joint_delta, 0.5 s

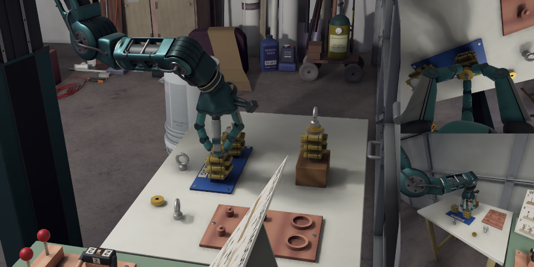R joints 6 18 77 35 -75 119, 523 17 91, -1 0 -100, -60 -80 0, 26, tips 0 -19 152, 16 9 151, -22 13 154. Torso joints 810. Base. Camera 1071 -977 647, -47 78 -42, 87 49 -5

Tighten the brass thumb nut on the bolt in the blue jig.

R507520468530445404507t500497499i503502499m498501499 B500500500
